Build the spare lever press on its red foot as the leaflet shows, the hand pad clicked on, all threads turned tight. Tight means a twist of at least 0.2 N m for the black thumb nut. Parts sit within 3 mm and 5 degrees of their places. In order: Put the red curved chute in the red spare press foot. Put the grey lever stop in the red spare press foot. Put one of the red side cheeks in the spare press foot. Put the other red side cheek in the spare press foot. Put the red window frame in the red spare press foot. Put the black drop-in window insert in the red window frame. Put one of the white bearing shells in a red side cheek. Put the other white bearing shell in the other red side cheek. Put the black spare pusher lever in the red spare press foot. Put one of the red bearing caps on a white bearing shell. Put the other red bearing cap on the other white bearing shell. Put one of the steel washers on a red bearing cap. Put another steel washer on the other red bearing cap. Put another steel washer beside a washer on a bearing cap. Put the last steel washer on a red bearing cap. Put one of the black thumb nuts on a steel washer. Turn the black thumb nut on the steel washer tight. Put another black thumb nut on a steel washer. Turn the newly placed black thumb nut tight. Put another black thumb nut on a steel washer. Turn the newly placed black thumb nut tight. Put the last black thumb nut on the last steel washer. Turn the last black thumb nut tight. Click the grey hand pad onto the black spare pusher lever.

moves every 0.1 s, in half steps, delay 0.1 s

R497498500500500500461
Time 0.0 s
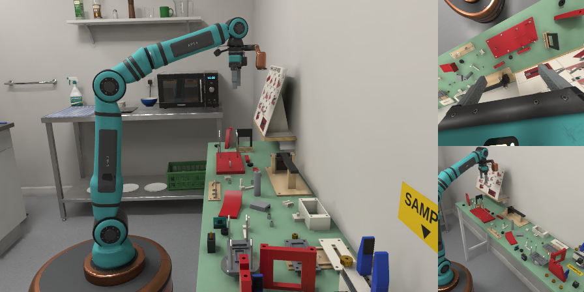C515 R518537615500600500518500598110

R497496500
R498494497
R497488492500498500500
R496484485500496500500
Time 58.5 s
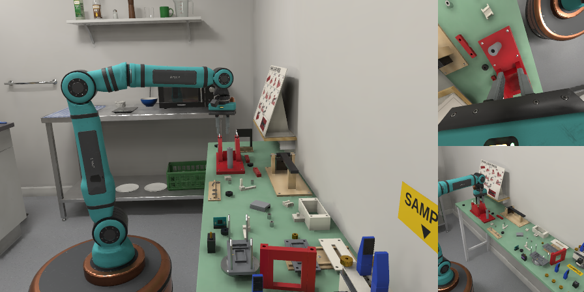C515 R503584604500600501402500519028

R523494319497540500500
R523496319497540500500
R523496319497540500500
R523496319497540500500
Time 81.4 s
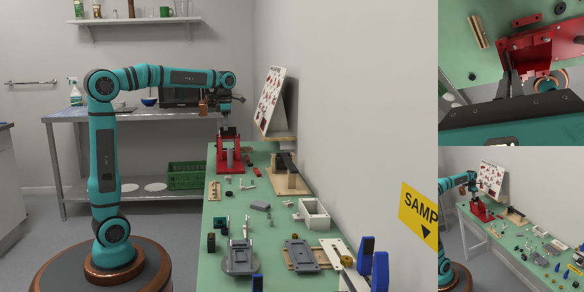C515 R506592648500600499501499400005

R498516497
hold
R499500498
hold
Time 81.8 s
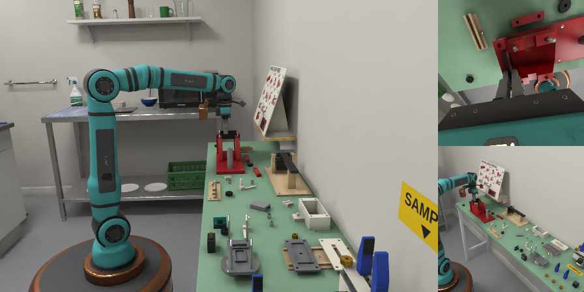C515 R506595648500600499501499400005

hold
R497498500502500499510
R497498500502500499509
hold
hold
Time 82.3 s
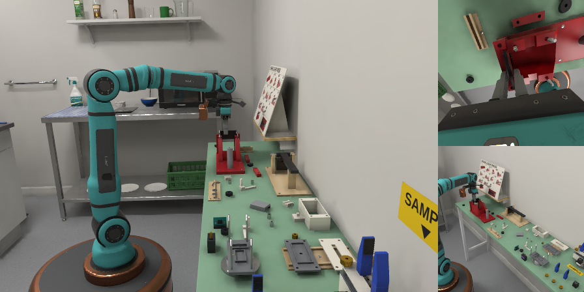C515 R506595648500600500501500400014

hold
hold
R499496498500500500523
R498492497
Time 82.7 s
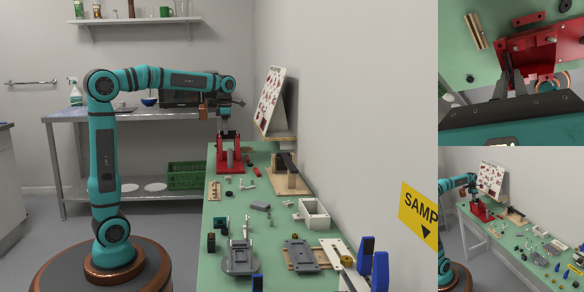C515 R506595648500600500501500400014

R498480497500502500500
R498468494500508500500
R498454487500518500500
R497448480500532500500
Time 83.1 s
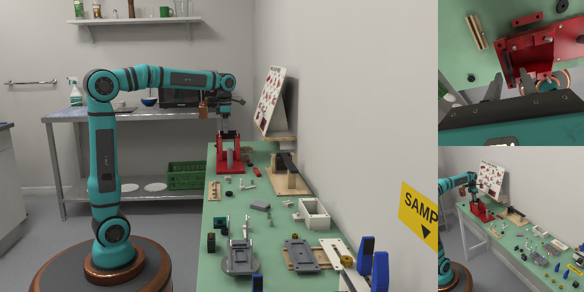C515 R506591648500600500497500400037

R497452467500552500500
R497462457500570500500
R497478447500586500500
R498492441500594500500
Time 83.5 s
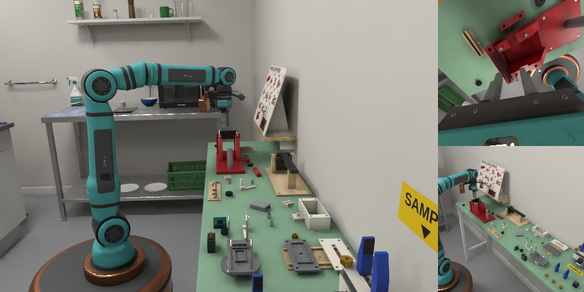C515 R506585642500600500465500406037

R497500440500598500500
R497504440500600500500
R497506440502600499500
R498506438500600497500
